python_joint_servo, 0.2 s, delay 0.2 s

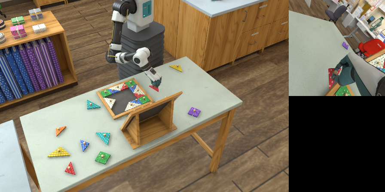R joints 6 27 118 34 -83 -3, 455 -298 78, 0 0 -100, 95 30 0, 2, tips 15 34 124, 16 57 126, 6 44 66, -10 42 59, -22 40 53. Torso joints 403. Base. Camera 1367 -1230 1182, -55 49 -68, 69 73 -2
arm.servo_j([0.111, 0.476, 2.055, 0.585, -1.453, -0.051])
arm.gripper.move(0.002)
arm.move_thumb(0.015, 0.034, 0.124)
arm.move_index(0.016, 0.057, 0.126)
arm.move_middle(0.006, 0.044, 0.066)
arm.move_ring(-0.010, 0.042, 0.059)
arm.move_little(-0.022, 0.040, 0.053)
torso.move(0.403)
base.move(0.000, 0.000, 0.000)

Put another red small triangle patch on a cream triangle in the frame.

arm.gripper.move(0.000)
arm.move_thumb(0.016, 0.040, 0.123)
arm.move_index(0.017, 0.050, 0.124)
arm.move_ring(-0.011, 0.042, 0.059)
arm.move_little(-0.021, 0.040, 0.054)
base.move(-0.027, -0.032, 0.036)
